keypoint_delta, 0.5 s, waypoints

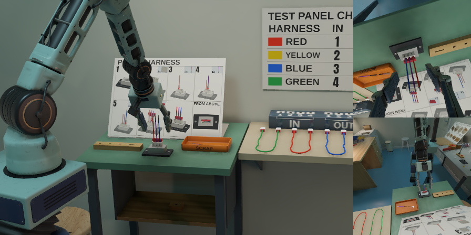R -96 599 1847, 13 83 54, -97 -1 25, 70. Base. Camera 699, -1 30 95, 100 5 0

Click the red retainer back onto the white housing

R494409471499500499499500499 B500500500
